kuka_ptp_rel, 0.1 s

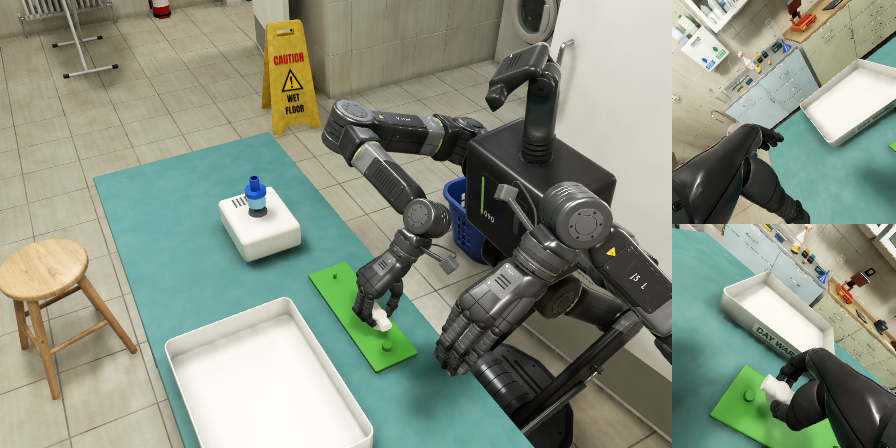R joints 118 7 -97 105 -109 86 -80, 453 76 84, 0 0 -100, 100 1 0, 23, tips 16 28 124, 24 67 125, 6 66 125, -9 40 59, -21 40 53. L joints 131 63 -75 95 89 -102 31, 468 356 316, 0 0 -100, -100 0 0, 96, tips 15 12 123, 21 -106 124, 4 -106 125, -13 -107 122, -28 -104 102. Torso joints 199. Base. Camera 881 755 966, -34 -70 -63, -89 45 -1

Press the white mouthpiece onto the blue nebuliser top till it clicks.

R: PTP_REL {A1 0.71, A2 3.53, A3 0.44, A4 1.52, A5 0.69, A6 -0.13, A7 -2.13}
R: GRIP(8.1)
L: PTP_REL {A1 -0.02, A2 0.06, A3 0.01, A4 -0.02, A5 0.01, A6 0.02, A7 -0.06}
